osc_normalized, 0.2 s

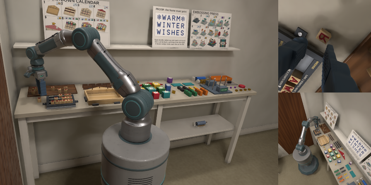R 420 527 56, 1 -5 -100, 88 48 -1, 31. Base. Camera -867 211 609, 90 -21 -38, -19 -98 9

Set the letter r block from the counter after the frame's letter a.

[-0.003, 0.032, -0.035, 0.037, 0.002, -0.315, 0.31, 0.000, 0.000, 0.000]
